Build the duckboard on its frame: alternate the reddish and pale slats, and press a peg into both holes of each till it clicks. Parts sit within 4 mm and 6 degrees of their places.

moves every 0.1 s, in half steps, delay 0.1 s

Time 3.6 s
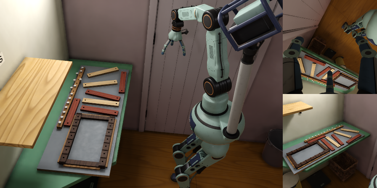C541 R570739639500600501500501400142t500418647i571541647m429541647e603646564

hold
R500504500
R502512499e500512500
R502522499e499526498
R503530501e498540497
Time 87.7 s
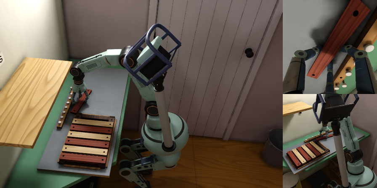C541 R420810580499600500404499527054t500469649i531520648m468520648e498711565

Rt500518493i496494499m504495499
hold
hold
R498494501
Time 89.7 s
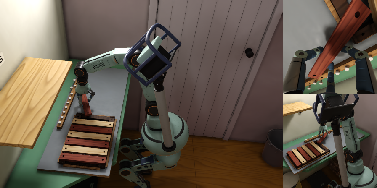C541 R429800566499600501407500463054t500472647i531523648m468523648e511705561

R518498473500464500500
R518498473498464501500
R518498473498464501500
R519498475500466500500
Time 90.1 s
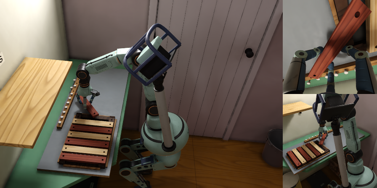C541 R433799560499600500420500439054t500472647i531523648m468523648e514704561

R519496475500466500500
R518496473500464500500
R516498473500464500500
R518498473499464498500
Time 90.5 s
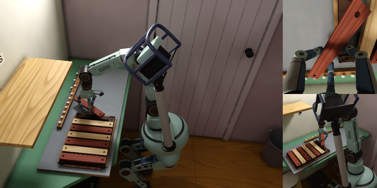C541 R437798554499600500440500420054t500472647i531523648m468523648e518703561

R518498473499464498500
R519498475500466500500
R519498475498466501500
R518498473498464501500
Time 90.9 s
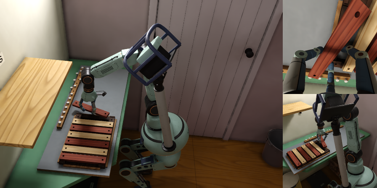C541 R442798547499600500467500406054t500472647i531523648m468523648e522702561

R518500473500466500500
R518502473500472500500
R517502475500478500500
R514504478499488498500
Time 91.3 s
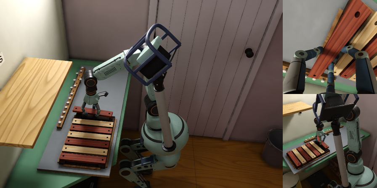C541 R445798542499600500488500401054t500472647i531523648m468523648e524701562

R511506484499496498500
R508506491
hold
hold
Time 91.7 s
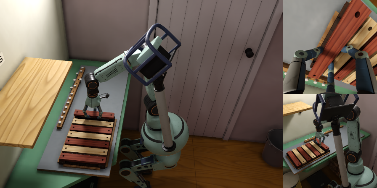C541 R448799538500600500493500400054t500472647i531523648m468523648e524701562

hold
hold
R501500504501502502500
R504502507
R504510505
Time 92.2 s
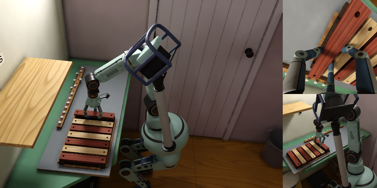C541 R448799539499600500492500400054t500472647i531523648m468523648e525701563

R501518502
R501520502
R500514500
R500508500
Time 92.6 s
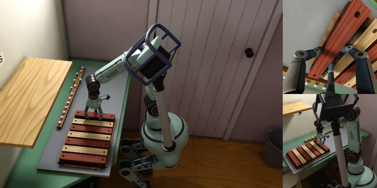C541 R449803540499600500492500400054t500472647i531523648m468523648e524701562

hold
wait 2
Rt500503500i498496500m502496500
Rt500501500i499500500m501500500
Rt500498500i502501500m498501500
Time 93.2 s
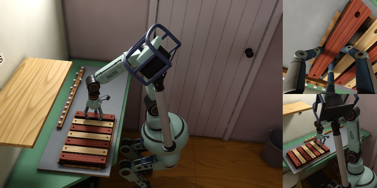C541 R449803540499600500492500400055t500471648i531523648m468523649e524701562

Rt500497499i504502499m496502499
Rt500487499i509503499m491503499
Rt500483498i511502498m489502498
Rt500488500i507500499m494500499
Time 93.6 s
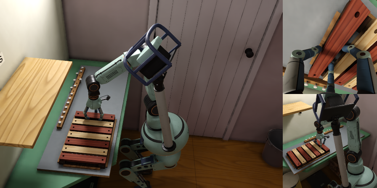C541 R449803540499600500492500400068t500463647i537526648m463526648e524701562

Rt500496500i500497499m500497499
R500498500498500501500i497496500m503496500
R500496500494500500500
R499492498485500501500m502498500
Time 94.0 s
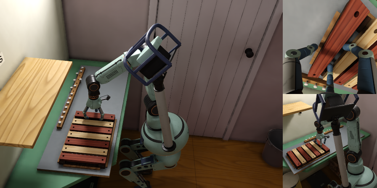C541 R449803539499600498492498400074t500456647i539523647m461523647e524701562

R500486494477500501500
R499486485477500501500
R498492475488500502500
R497496473
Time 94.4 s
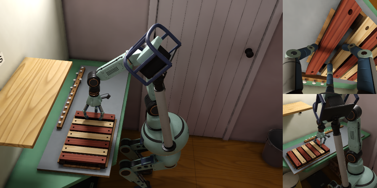C541 R448801537498599485492485401073t500456647i538522647m462522647e527701562

R499498479
R499496490502500499500
R499492498508500499500
R500488500514500497500
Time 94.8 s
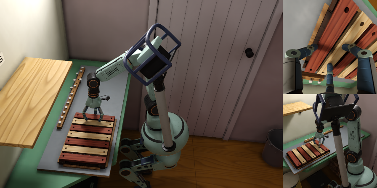C541 R448799533498599487492487401073t500455647i538522647m462522647e526701563

R499486498515500499500
R500490500511500501500
hold
R500498500
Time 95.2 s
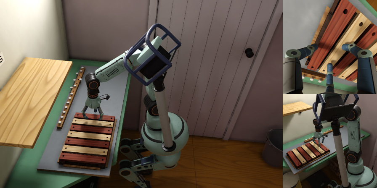C541 R448797533498600495492495400073t500456647i538522647m462522647e525701563

hold
hold
R487496498500504500500t500512500i489494500m511494500
R471490495502508499500
R448492488502514499500t500513500i489493500m511493500
